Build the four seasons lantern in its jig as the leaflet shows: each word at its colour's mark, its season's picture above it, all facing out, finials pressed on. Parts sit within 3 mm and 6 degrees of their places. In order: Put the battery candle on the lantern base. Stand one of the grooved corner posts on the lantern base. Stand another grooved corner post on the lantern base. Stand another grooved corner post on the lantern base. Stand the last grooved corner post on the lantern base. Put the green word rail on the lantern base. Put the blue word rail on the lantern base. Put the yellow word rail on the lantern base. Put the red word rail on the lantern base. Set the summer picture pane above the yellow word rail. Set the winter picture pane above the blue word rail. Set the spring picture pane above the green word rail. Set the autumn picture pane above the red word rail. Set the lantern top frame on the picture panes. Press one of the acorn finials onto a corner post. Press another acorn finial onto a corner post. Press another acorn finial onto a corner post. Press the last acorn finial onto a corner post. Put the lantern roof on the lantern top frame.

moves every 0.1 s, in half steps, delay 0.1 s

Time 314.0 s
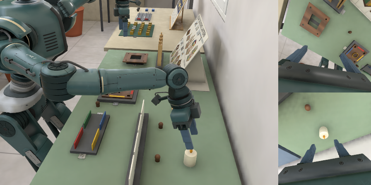C530 R540628404531594489535500594062e449574396 L477600582500600500525500403110e426563635

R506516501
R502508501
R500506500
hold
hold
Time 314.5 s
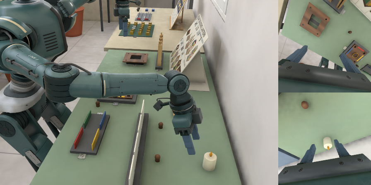C530 R542632404532594488535500594062e450576398 L477600582500600500525500403110e426563635

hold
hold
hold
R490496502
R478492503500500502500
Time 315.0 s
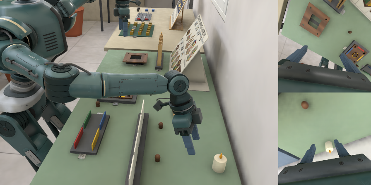C530 R541632404532594489535500594062e450576398 L477600582500600500525500403110e426563635

R458482506501502506500
R440474509504502507500
R422464511504502509500
R408460512505504511500
R403458516505504513500
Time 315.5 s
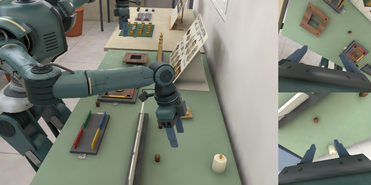C530 R526625406526596490536500593062e442573389 L477600582500600500525500403110e426563635

R403458516505504513500e443476463
R401456514505502513500
R401456514505502513500
R401456514507504513500
R401456514507504513500
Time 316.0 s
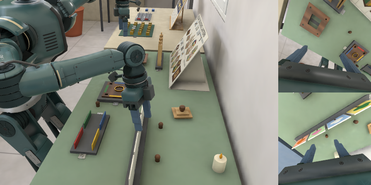C530 R500614410516598493539500592062e426568379 L477600582500600500525500403110e426563635

R401456516505504513500
R403456516505504513500
R405456515505502513500
R409460514505502513500
R422468511505502511500
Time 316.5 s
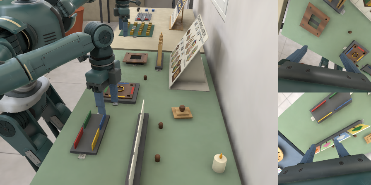C530 R474602413506600497541500591062e412567374 L477600582500600500525500403110e426563635

R440478509504502509500
R462494505
R480508503503502503500
R492510502
R500504500500500502500
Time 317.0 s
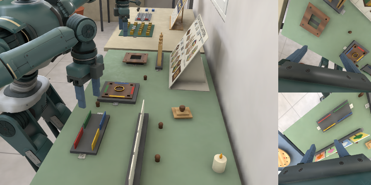C530 R462600415500600500543500590062e404567372 L477600582500600500525500403110e426563635

hold
R500500502
hold
R500500500 B500500501
B502502511
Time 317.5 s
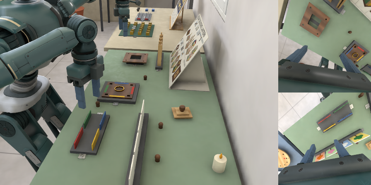C530 R462600415500600500543500590062e405567372 L477600582500600500525500403110e426563635

B505506529
B508510545
B509512552
B509511548
B507508535
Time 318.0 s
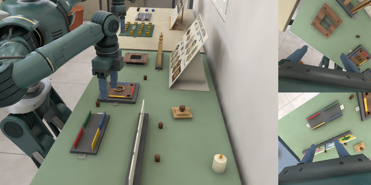C530 R475600428500600500532500595062e423567378 L471600596500600500536500407110e414563643

B503503516
hold
hold
hold
hold
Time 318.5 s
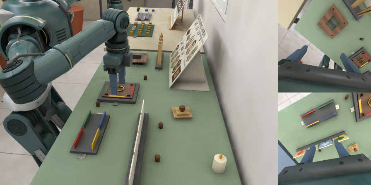C530 R482600436500600500526500597062e433567383 L467600602500600500542500409110e407563646

hold
hold
R509504496500502498500
R524508488
R544516479499506494500
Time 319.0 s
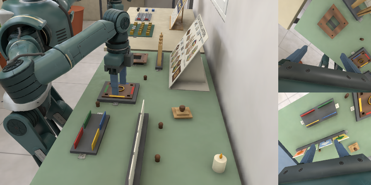C530 R483601435501600500527500596062e433567383 L467600603500600500542500409110e407563646

R565524470496508491500
R583530461495512489500
R594534454495512489500
R599536451495514487500
R601536450494514485500
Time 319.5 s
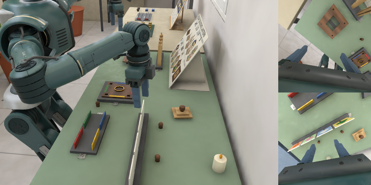C530 R503608426508600497535500594062e438569385 L467600603500600500542500409110e407563646

R599534451494514485500
R599534451492514485500e541502523
R599534451493514487500e546500528
R601532450492512485500
R601534450492512485500
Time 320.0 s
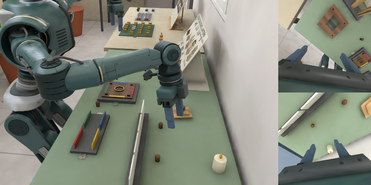C530 R530617413519598490548500588062e448570391 L467600603500600500542500409110e407563646

R599534451493514487500
R590534455493512487500
R577534462493510489500
R553534472494508493500
R530534486497504495500
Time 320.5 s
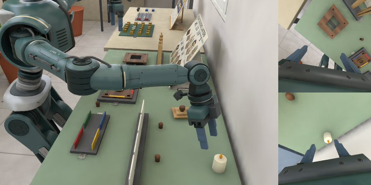C530 R553626401526595482557500582062e463573403 L467600603500600500542500409110e407563646

R513528495
R504518499
R502508500
R500504500
hold
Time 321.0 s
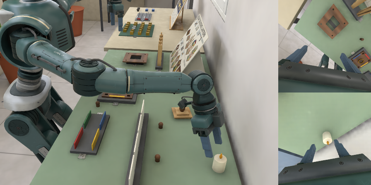C530 R556632400528594480558500582062e466576406 L467600603500600500542500409110e407563646

hold
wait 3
R493496504
R480492511500500502500
R462482520503502505500
R445474526506502507500
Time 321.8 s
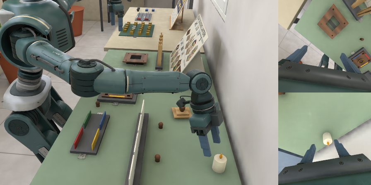C530 R554631401527594481558500582062e464576404 L467600603500600500542500409110e407563646

R426466535506500509500
R415460541509500510500
R410458545509500510500
R408458545509500510500
R408458545509500510500
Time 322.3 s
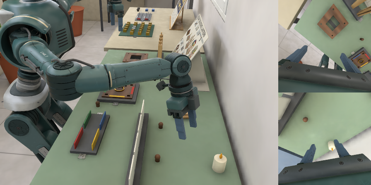C530 R534622410520597486558500581062e452572393 L467600603500600500542500409110e407563646

R408456545509500512500
R409456547507500513500
R409458547507500513500
R408458545509500512500
R408456545509500512500e470488487
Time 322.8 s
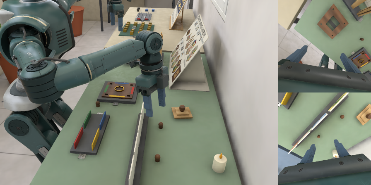C530 R510610422512599492558500582062e441570387 L467600603500600500542500409110e407563646

R410456545509500512500e472488488
R416460543509500512500e477488491
R429468536507502511500
R443476528504500509500
R464494519503500505500
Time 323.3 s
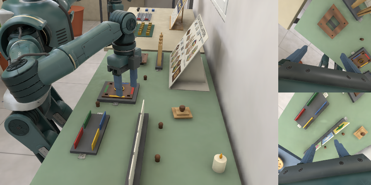C530 R487600433503600498558500581062e434567384 L467600603500600500542500409110e407562646

R482510511503500503500
R493512504
hold
hold
hold
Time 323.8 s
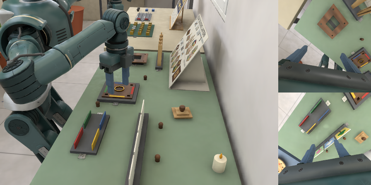C530 R482600436500600500558500581062e433567383 L467600603500600500542500409110e407562646

B500500505
B501499519
B501499536
B502499548
B502499548
B501499536
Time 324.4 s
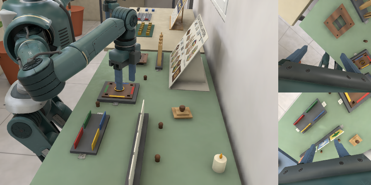C530 R489600444500600500550500587062e445567387 L459600609500600500550500414110e395562647

B500499517
hold
hold
hold
hold
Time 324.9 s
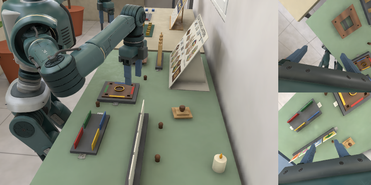C530 R493600451500600500544500590062e454567391 L453600613500600500556500417110e387562647

hold
R508504492500500498500
R522508482499502496500
R542516469497504495500
R561522454494504493500
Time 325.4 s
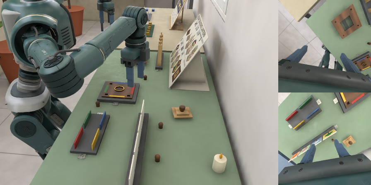C530 R497601448502600500545500589062e453568391 L453600613500600500556500417110e387562647

R576530442494504491500
R585534434493504489500
R590534430493506487500
R592532430492506485500
R592534430492506485500
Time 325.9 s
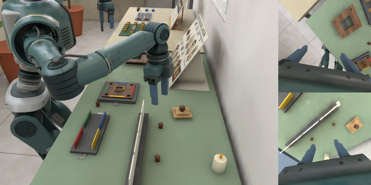C530 R518610432510599494550500587062e454570391 L453600613500600500556500417110e387562647

R592534430493506487500
R592532432493506487500
R592532432491504488500
R592532430491504488500e537500526 Le498500500
R590534430491506488500
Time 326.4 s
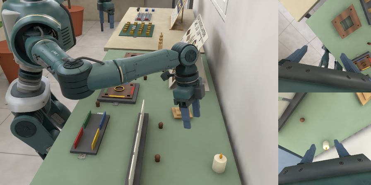C530 R543619414519597487554501584062e460572395 L453600613500600500556500417110e387562647

R587530435493506487500
R577532444493504489500
R556534459494502491500
R532536478496502493500
R516530490
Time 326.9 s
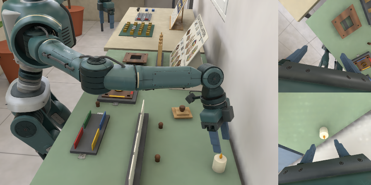C530 R561628399527594481557501582062e471574405 L453600613500600500556500417110e387562647

R506520499
R502510501
hold
R500502500
hold
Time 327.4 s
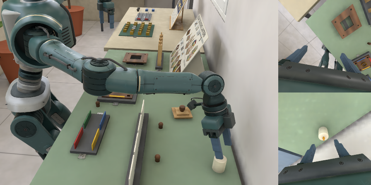C530 R563632399528594480558500582062e473576406 L453600613500600500556500417110e387562647

R500502500
hold
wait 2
R500512500
R500528500
R500552500
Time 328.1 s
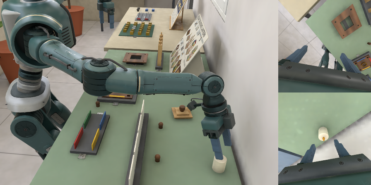C530 R563633399528594480558500582062e473576406 L453600613500600500556500417110e387562647

R500566502
R498558500
R498538500
R500518500
hold
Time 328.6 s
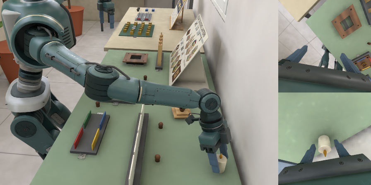C530 R563647399528594480558500581062e473581408 L453600613500600500556500417110e387562647

hold
R500498500500500500460
R500498500500500500460
R500500500500500500460
R500500500500500500460
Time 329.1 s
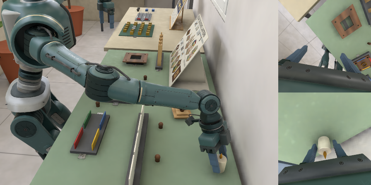C530 R563647399528594480558500581048e474582408 L453600613500600500556500417110e387562647

R500500500500500500461
hold
hold
R500490500
R498474500
R497450503
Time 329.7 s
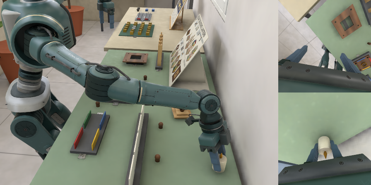C530 R563647399528594480558500581037e474581408 L453600613500600500556500417110e387562647

R492430510
R482418527
R469416543
R455430561
R445450576
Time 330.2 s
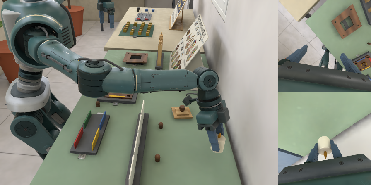C530 R559628404528594480558500582037e469575402 L453600613500600500556500417110e387562647

R437474586
R433490589502500501500
R434498591
R432502591e495494495
R432502593e504494501
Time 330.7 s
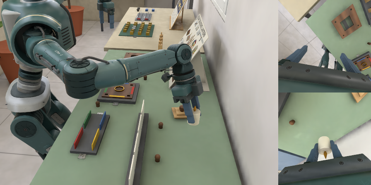C530 R542621426529594480558500582037e463573397 L453600613500600500556500417110e387562647

R432502591e510498506
R432502591e515502511
R432502593e523500517
R432502591502500501500e529500524
R432502591e536500530
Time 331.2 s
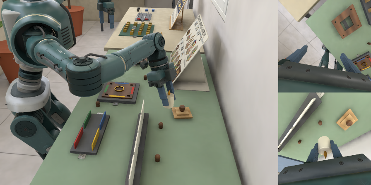C530 R524621449529594479558500581037e465572399 L453600613500600500556500417110e387562647

R432500591e543500539
R432500591500500502500e549498548
R433500589e551498557
R433500589e553500565
R431500589e552494576 Le500502500
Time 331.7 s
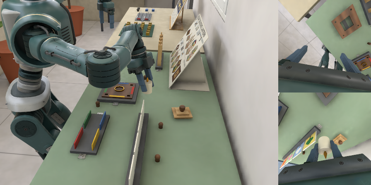C530 R506621473528594480558500582037e477571411 L453600613500600500556500417110e387562647

R431500589e550472585
R433498589500500502500e544452596
R433500589e539458606
R435514586e531466608
R439530579e523488608
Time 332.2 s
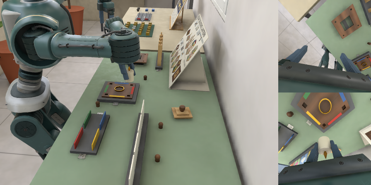C530 R488620497528594479558500582037e489564436 L453600613500600500556500417110e387562647

R451552561e517518584
R467568543
R482566521
R494550508
R499530502
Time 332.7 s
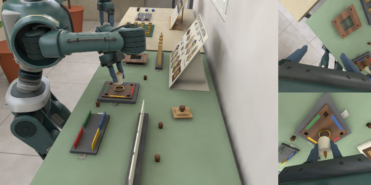C530 R476634512528594479558500582037e493568457 L453600613500600500556500417110e387562647

R500516500
R500508500
R500506500
hold
hold
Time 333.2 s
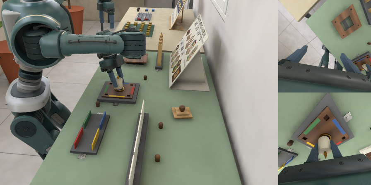C530 R476639512528594480558500582037e493571457 L453600613500600500556500417110e387562647

R500500500
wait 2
R504502501
R509506502
R506508501
R502510501
R500510500
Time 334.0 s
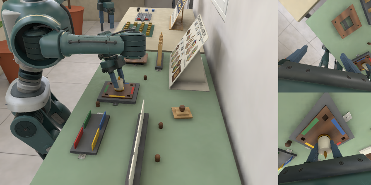C530 R477640512528594480558500582037e493572457 L453600613500600500556500417110e387562647

R500510500
hold
R500504500
hold
hold
R500504500500500502515
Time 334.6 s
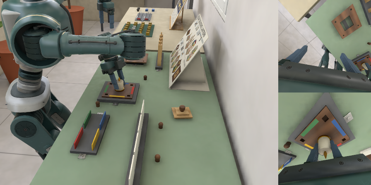C530 R477642512528594480558500582037e493573458 L453600613500600500556500417110e387562647

hold
hold
hold
hold
hold
R500494500
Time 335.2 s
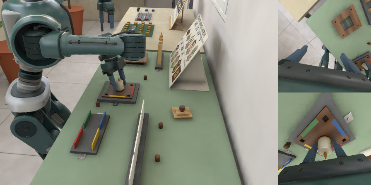C530 R477642512528594480558500581052e493573457 L453600613500600500556500417110e387562647

R500482500
R500460500
R500436500
R500418502503500505500
R499408504510500514500
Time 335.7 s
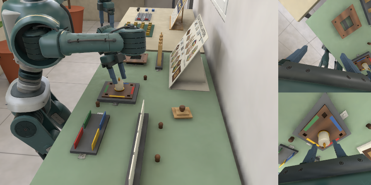C530 R477632512527594480558500582052e493569456 L453600613500600500556500417110e387562647

R497418503515500521500
R495440503519500526500
R493460506519500526500
R495472505516502523500
R497486503513502517500
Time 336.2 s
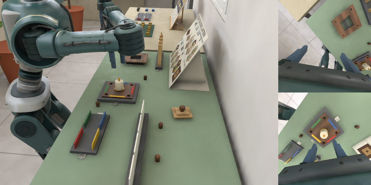C530 R476615513507600495558500582052e491563445 L453600613500600500556500417110e387562647

R497506503509500510500
R498514500
R500508500500500502500
R500502500
hold
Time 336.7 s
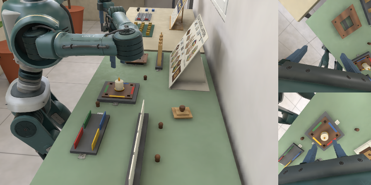C530 R475615514500600500558500582052e491565440 L453600613500600500556500417110e387562647

hold
B499500496
B498498484
B496496466
B494494451
B492494440
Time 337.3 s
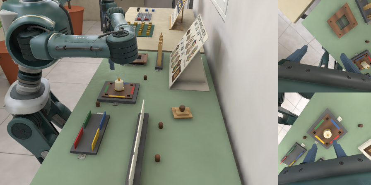C530 R474615507500600500563500577052e486566435 L459600608500600500550500414110e393562646

B491493434
B491493434
B492494440
B493495451
B495496465
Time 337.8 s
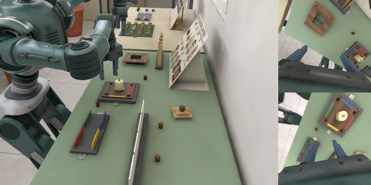C530 R467615483500600500579500561052e462566410 L475600584500600500529500404110e420562637

B498498483
hold
hold
hold
hold
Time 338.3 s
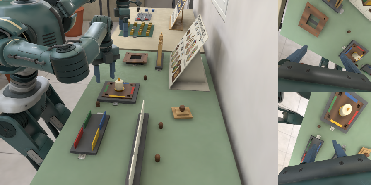C530 R465615479500600500582500557052e455566404 L478600580500600500525500403110e427562633

hold
hold
R500496490 L511502501500492500460
R498494474 L525504502500480500460
R496488451 L550508504500464500460
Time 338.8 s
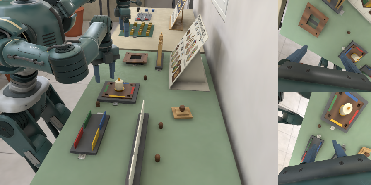C530 R465615477500600500582500557052e454565403 L479600580500600500529500404106e427562633

R495480431 L572512507500448500460
R494474411 L593516510502432500460
R493472397 L606518513502422500460
R494472392 L611518514502418500462e562480460
R494472392 L611520514501418498500e563480454
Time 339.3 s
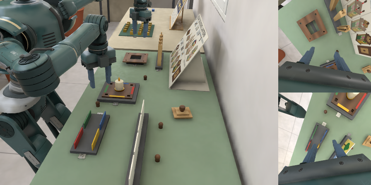C530 R464609455500600501582500557052e440565387 L502604582499600500576501435061e439559627

R494470392 L602520512501424498500
R492470393498500500500 L589522509500434498500
R492470393 L562526507500454498500
R493472399 L536532505501474498500
R495478413 L517526502501488498500
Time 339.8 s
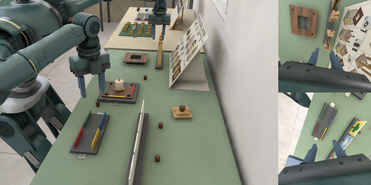C530 R462601426500600501582500557052e415567373 L524611585499600500599501487037e454557616

R495486431 L506518501
R498500457 L500510500
R499512480498500499500 L500506500500500500500
R500512492
hold
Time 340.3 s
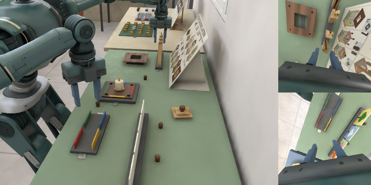C530 R461600413500600500582500557052e404568370 L525614585500600500600500491037e456558615

hold
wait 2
L500510500
L502520500
L502536501
L504544501
